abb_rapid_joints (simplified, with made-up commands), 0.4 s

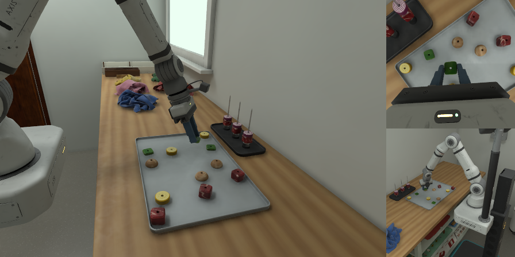R joints -11 28 122 -49 21 -93, 564 38 82, 32 -21 -92, -53 -85 1, 32. Torso joints 543. Base. Camera 334 -575 412, 31 85 -42, 94 -33 4
MoveAbsJ [-11.0,28.1,121.5,-48.8,20.7,-92.6], v10, fine, tool0;
g_MoveTo 32.1;
Set_torso [543.3];
Set_base [0.0,0.0,0.0];

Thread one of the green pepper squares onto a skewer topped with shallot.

MoveAbsJ [-14.4,29.1,106.6,-27.9,28.8,-122.9], v300, fine, tool0;
g_MoveTo 29.9;
